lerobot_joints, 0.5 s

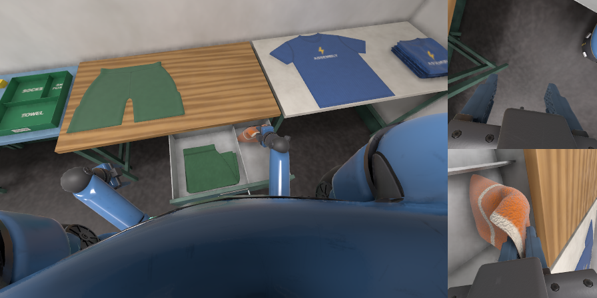R joints 16 -16 119 15 -55 -108, 493 -286 184, 76 0 -65, 65 -1 76, 13. L joints 38 -8 132 12 -108 -104, 367 382 223, 33 0 -95, -90 -31 -31, 70. Torso joints 630. Base. Camera 90 -12 894, 42 -9 -90, -20 -98 0
{"right_j1.pos": 16.0, "right_j2.pos": -16.2, "right_j3.pos": 119.0, "right_j4.pos": 14.7, "right_j5.pos": -55.2, "right_j6.pos": -108.4, "right_grip.pos": 14, "left_j1.pos": 37.8, "left_j2.pos": -8.1, "left_j3.pos": 131.6, "left_j4.pos": 12.2, "left_j5.pos": -107.9, "left_j6.pos": -104.5, "left_grip.pos": 75, "t1.pos": 629.7, "forward.pos": 0.0, "left.pos": 0.0, "turn_left.pos": 0.0}

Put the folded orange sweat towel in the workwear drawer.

{"right_j1.pos": 16.2, "right_j2.pos": -18.6, "right_j3.pos": 120.0, "right_j4.pos": 12.4, "right_j5.pos": -58.7, "right_j6.pos": -108.0, "right_grip.pos": 8, "left_j1.pos": 37.8, "left_j2.pos": -8.1, "left_j3.pos": 131.6, "left_j4.pos": 12.2, "left_j5.pos": -107.9, "left_j6.pos": -104.5, "left_grip.pos": 75, "t1.pos": 629.7, "forward.pos": 0.0, "left.pos": 0.0, "turn_left.pos": 0.0}
